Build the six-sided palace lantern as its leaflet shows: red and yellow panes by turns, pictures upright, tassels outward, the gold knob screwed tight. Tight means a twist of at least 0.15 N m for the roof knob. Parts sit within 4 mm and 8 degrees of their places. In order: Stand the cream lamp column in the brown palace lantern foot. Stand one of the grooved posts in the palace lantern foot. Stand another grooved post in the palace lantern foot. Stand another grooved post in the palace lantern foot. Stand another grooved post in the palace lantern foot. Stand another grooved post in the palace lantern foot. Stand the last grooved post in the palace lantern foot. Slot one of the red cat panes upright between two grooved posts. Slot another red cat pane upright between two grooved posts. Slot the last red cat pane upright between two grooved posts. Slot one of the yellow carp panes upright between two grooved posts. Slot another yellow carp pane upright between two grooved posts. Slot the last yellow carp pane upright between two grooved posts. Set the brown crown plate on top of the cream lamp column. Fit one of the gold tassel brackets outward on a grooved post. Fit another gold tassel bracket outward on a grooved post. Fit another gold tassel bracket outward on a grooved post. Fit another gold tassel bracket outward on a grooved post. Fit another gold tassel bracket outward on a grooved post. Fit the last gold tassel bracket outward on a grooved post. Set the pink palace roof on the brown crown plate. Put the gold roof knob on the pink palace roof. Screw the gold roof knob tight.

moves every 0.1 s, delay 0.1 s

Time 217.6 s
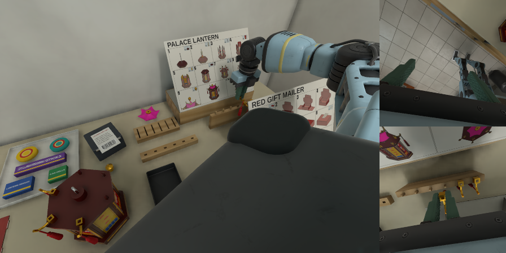C547 R554616406498600504589500546013e595547339 L393565195500600500571500571110e398541125 E455546

R455481469499471500500
R449490465499467500500
R448496463499466500500
R448497463500465500500
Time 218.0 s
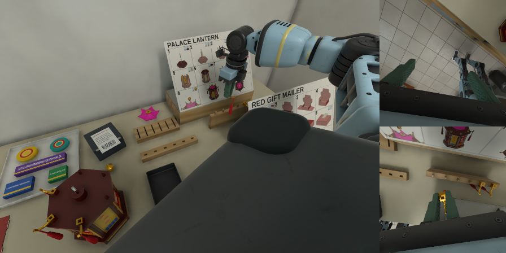C547 R536606394497600503563500578012e594545340 L393565195500600500571500571110e398541125 E455546

R448497463500465500500
R448498462499466500500e474495513
R448498463499466500500e469493514
R448496464500466500500
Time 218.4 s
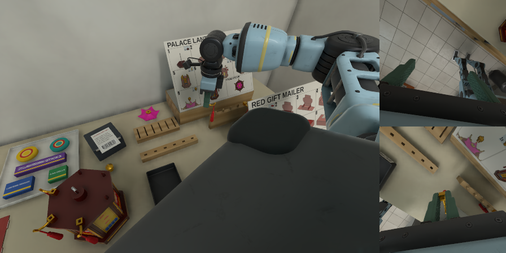C547 R513605377497600501514500599012e585544345 L393565195500600500571500571110e398541125 E455546

R449497464500466500500
R449497463500465500500
R449497463500465500500e455495509
R448497464500466500500e450494507
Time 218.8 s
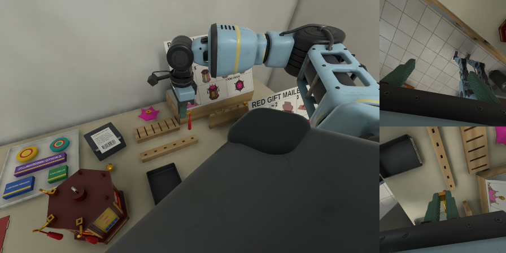C547 R490603360497600499462499592012e568542350 L393565195500600500571500571110e398541125 E455546

R448497464500466500500e448496504
R449498464501466500500e446498500
R448496464501466500500e444497495
R449497464500466500500e444499491
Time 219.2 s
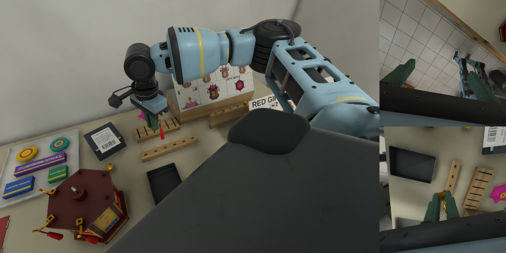C547 R467602344498600499420499560012e545540352 L393565195500600500571500571110e398541125 E455546

R449498464500466500500e445500487
R448498464500466501500e445500483
R448497464501466501500e447500479
R450496465501467501500e449500475
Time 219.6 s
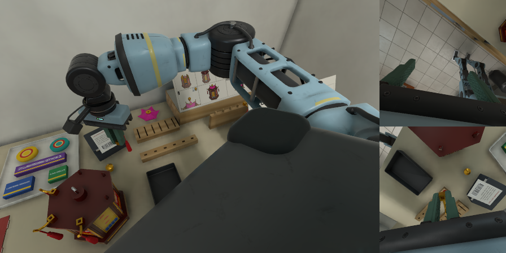C547 R444601328500600499401500512012e520540346 L393565195500600500571500571110e398541125 E455546

R454497467501469501500e453501472
R463501475501475501500e464503475
R474506483500483501500e475504481
R487511491500491501500e488506491
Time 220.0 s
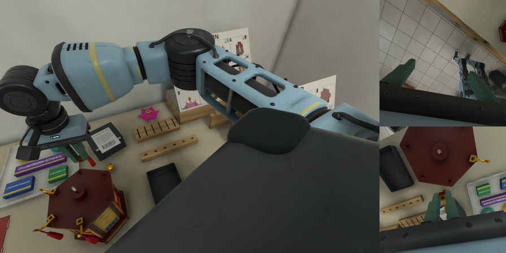C547 R425600314500600500406499466012e499541334 L393565195500600500571500571110e398541125 E455546

R496513497500496500500
R500509500500499500500
hold
hold
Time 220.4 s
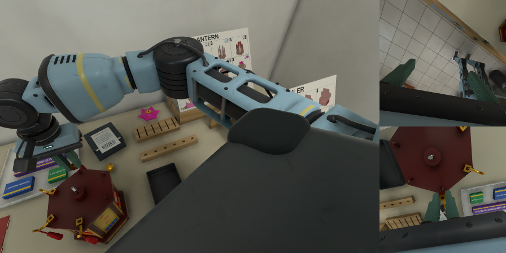C547 R421604311499600500409499458012e496543331 L393565195500600500571500571110e398541125 E455546

hold
R501502499
R502503498
R502504498
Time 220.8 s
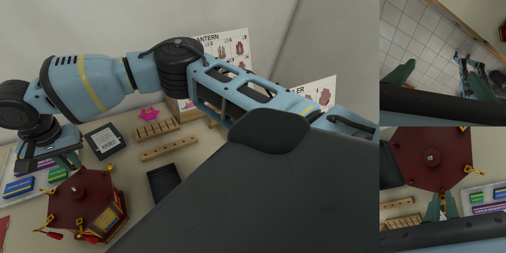C547 R421605311499600500409499458012e496543332 L393565195500600500571500571110e398541125 E455546

R501505499
R501505500
R500505500
R500505500
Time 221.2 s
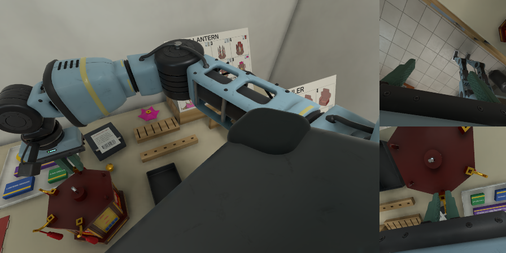C547 R422607310499600500409499458012e496544332 L393565195500600500571500571110e398541125 E455546

R500506500
R500506500
R500505500
R500505500
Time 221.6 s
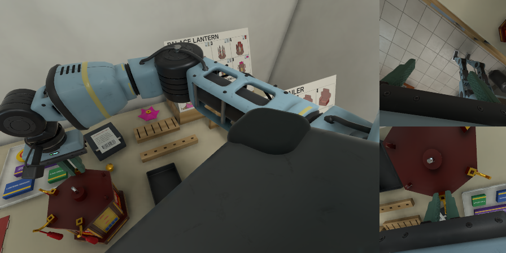C547 R422610310499600500409499458012e496546332 L393565195500600500571500571110e398541125 E455546

R500505500
R500505500
R500505500
hold
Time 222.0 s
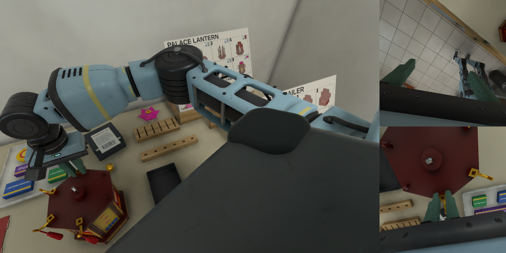C547 R422611311499600500409499458012e496547332 L393565195500600500571500571110e398541125 E455546

R500500500
hold
hold
hold
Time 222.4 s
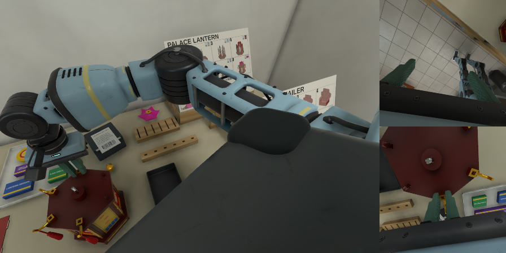C547 R422611310499600500409499458012e496547332 L393565195500600500571500571110e398541125 E455546

hold
hold
R500500500500500500514
hold
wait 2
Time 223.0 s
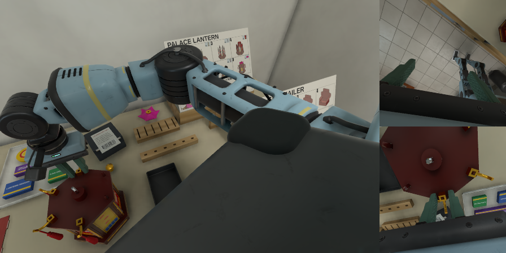C547 R422611310499600500409499458026e496547332 L393565195500600500571500571110e398541125 E455546

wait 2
R500493500
R500485501
R503478503500502500500
R508476507500506500500
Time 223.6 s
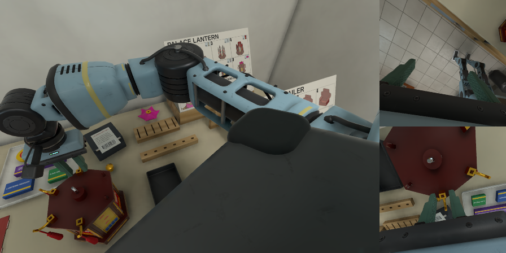C547 R422608311499600500409499458026e496545332 L393565195500600500571500571110e398541125 E455546

R518484517500513500500
R529495526500519500500e529494521
R538503535499525500500e539498525
R543507540499530500500e546501525
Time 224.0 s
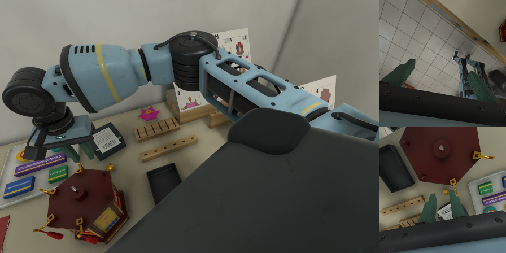C547 R430601318499600500403499476026e505541338 L393565195500600500571500571110e398541125 E455546

R546509541499531499500e549503522
R547509540499531499500e550503519
R548508540500532499500e550503515
R548508540500532499500e550503511
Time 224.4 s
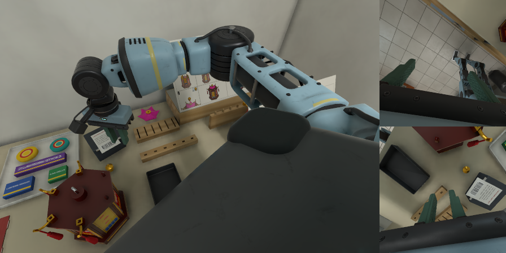C547 R449605336499600499402499522026e526542348 L393565195500600500571500571110e398541125 E455546

R548507539500531500500e550502508
R548509538499531500500e549504505
R548507538499532500500e548504501
R549507537500532500500e545503498
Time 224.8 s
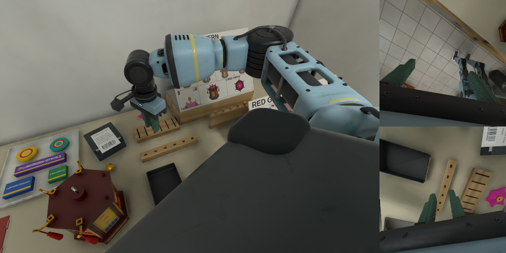C547 R471608353498600499424499565026e548544352 L393565195500600500571500571110e398541125 E455546

R550508536500531500500e544502495
R551509536500531500500
R551507536500531500500
R551509534500532499500
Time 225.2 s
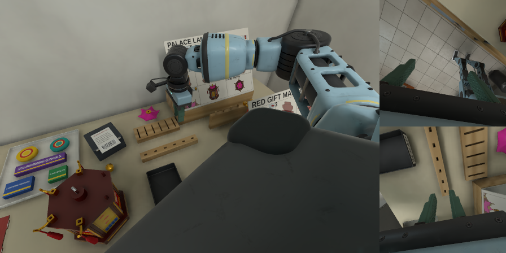C547 R493611370497600500464499593026e568545350 L393565195500600500571500571110e398541125 E455546

R551508534500532500500
R552508533500531500500
R553508532500531500500
R553508532500531500500
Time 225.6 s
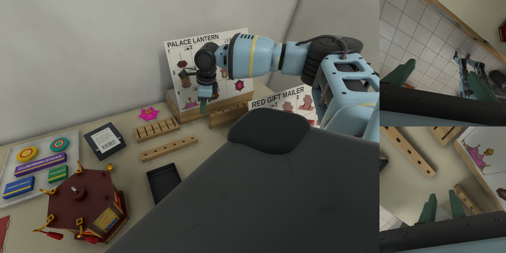C547 R516615385497600500512500599026e583547346 L393565195500600500571500571110e398541125 E455546

R554508532500531500500e518498491
R553507531501532500500
R554507530501532500500
R554509528500530500500
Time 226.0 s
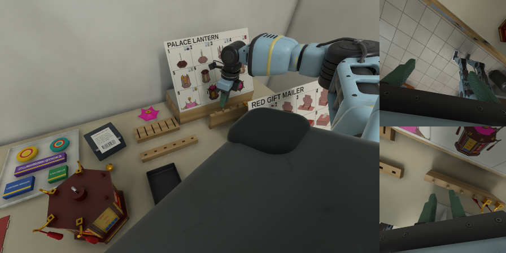C547 R540619399497600502557500582026e591547341 L393565195500600500571500571110e398541125 E455546

R550507526500528500500
R542506523501524500500
R529504516501517500500
R518502510500510500500
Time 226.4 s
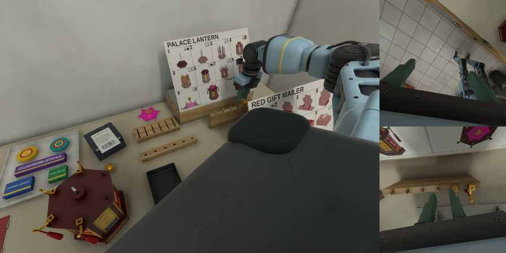C547 R562622410497600503586501551026e593549340 L393565195500600500571500571110e398541125 E455546

R508501505500505499500
hold
hold
hold
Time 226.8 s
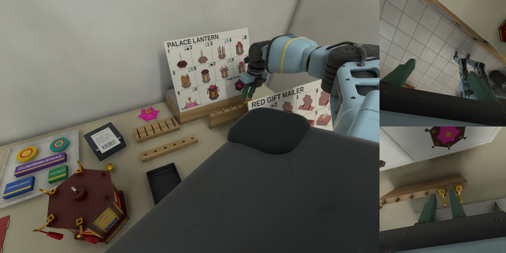C547 R566623413498600503591500542026e592549341 L393565195500600500571500571110e398541125 E455546

R501504499501500500500
R500509499501501500500
R500513498
R499516499501501500500
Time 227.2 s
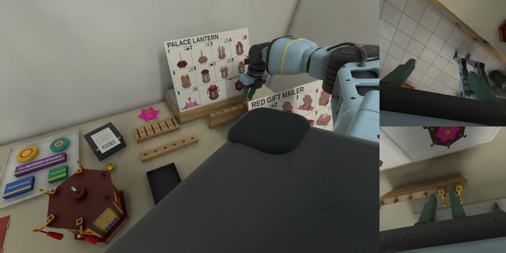C547 R567625413499600504591500541026e592549341 L393565195500600500571500571110e398541125 E455546

R499515499
R499510500
R500505501
R500502500
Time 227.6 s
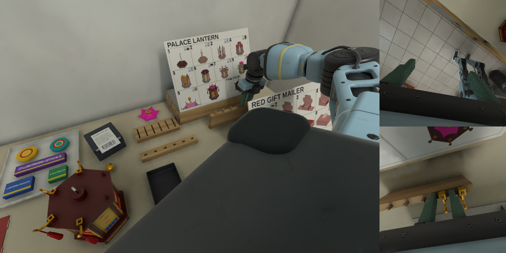C547 R566630413499600505592499540026e592551341 L393565195500600500571500571110e398541125 E455546

hold
R501500500500500500496
hold
hold
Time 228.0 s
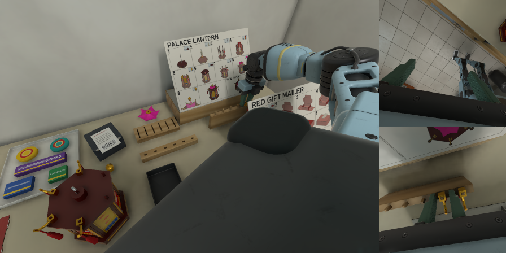C547 R567631413499600505591499540022e591551341 L393565195500600500571500571110e398541125 E455546

R499500500500500500496
hold
R500500500500500500496
hold
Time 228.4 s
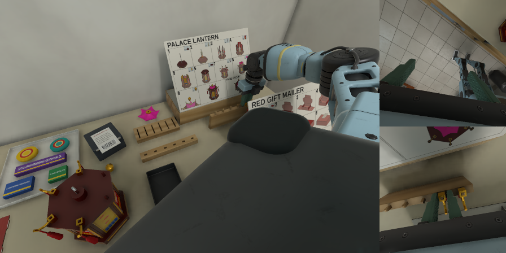C547 R566631413499600505591499540018e591551341 L393565195500600500571500571110e398541125 E455546

R500500500500500500496
hold
R501500500500500500497
hold
R501500500500500500497
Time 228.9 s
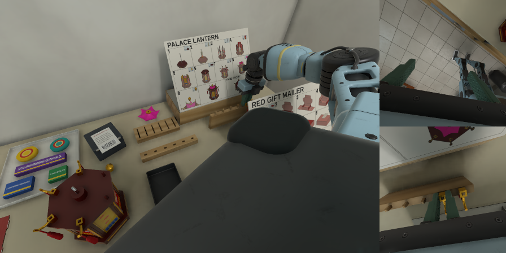C547 R566631413498600505591500541013e591551341 L393565195500600500571500571110e398541125 E455546

R501500500500500500497
R501500500500500500497
R501500500500500499497
R501500500500500499497
R501500500500500500497
R501500500500500500497
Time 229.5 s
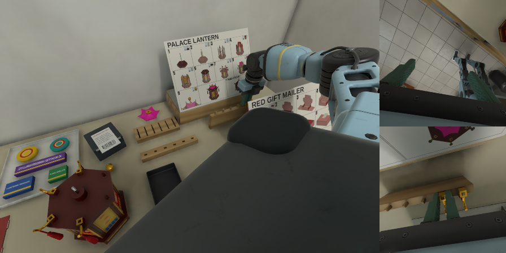C547 R566631413499600505591499541013e591551341 L393565195500600500571500571110e398541125 E455546

R501499500500500500497
R501493500500500500497
R501484500500500500497
R500474499500500499497
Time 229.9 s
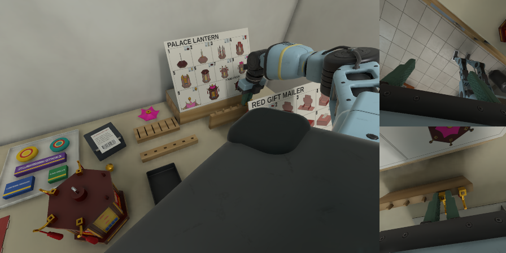C547 R566629412498600504591500541013e592551341 L393565195500600500571500571110e398541125 E455546

R498466496500500500505
R488460489500497500500
R479459480499495500500
R468469469499492500500
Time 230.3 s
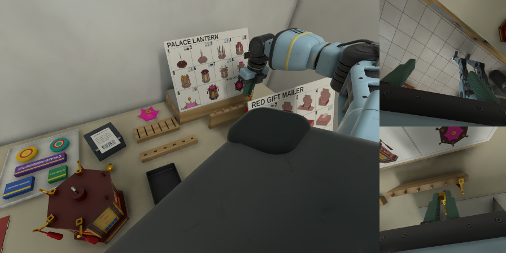C547 R563613409498600505590499543012e596547338 L393565195500600500571500571110e398541125 E455546

R460481460499490500500
R456491456499489500500
R455496455499488500500
R455498455499488500500
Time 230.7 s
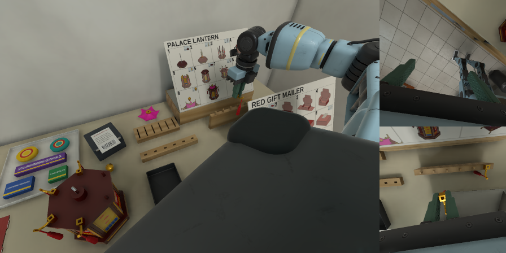C547 R546606392498600504583499556012e601546335 L393565195500600500571500571110e398541125 E455546

R454497454499488500500
R454497454498488500500e488498510
R454498454498488500500e482495513
R454497455499489500500
